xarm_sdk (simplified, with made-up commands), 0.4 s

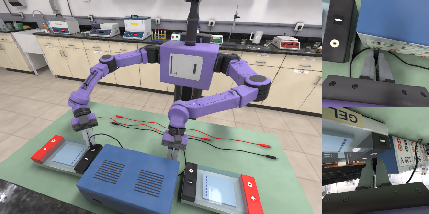R 710 -242 93, 53 64 -55, -77 64 0, 11. L 643 96 53, 49 5 -87, 11 -99 0, 11. Base. Camera 974 178 583, -75 -29 -59, -37 93 1
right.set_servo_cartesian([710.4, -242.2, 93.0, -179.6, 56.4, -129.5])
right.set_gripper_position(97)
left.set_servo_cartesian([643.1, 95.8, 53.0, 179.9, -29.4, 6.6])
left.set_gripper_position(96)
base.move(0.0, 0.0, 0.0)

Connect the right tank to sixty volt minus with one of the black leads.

right.set_servo_cartesian([710.6, -242.5, 76.4, -179.8, 55.7, -129.2])
right.set_gripper_position(4)
left.set_servo_cartesian([655.7, 97.6, 53.0, 179.9, -29.7, 6.7])
left.set_gripper_position(1)
